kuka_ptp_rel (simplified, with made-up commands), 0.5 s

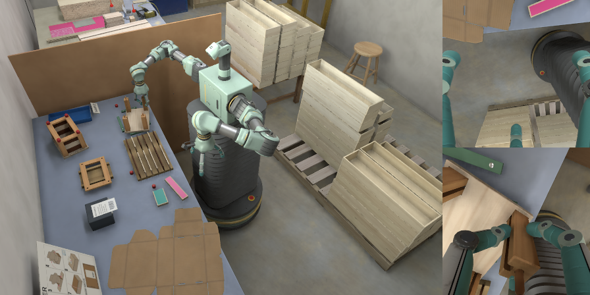R joints 99 92 -106 117 -124 102 15, 322 -493 80, 0 0 -100, -93 36 1, 25, tips 0 -15 146, 19 12 147, -20 12 147. L joints 128 65 -99 111 -117 137 -79, 382 353 319, 0 0 -100, 24 -97 0, 142, tips 0 82 147, 71 -41 147, -71 -41 147. Torso joints 308. Base. Camera 911 1228 1444, -40 -57 -72, -82 58 0

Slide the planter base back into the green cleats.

R: PTP_REL {A1 -0.64, A2 -2.08, A3 0.50, A4 -6.34, A5 1.96, A6 -0.21, A7 -11.43}
R: GRIP(9.8)
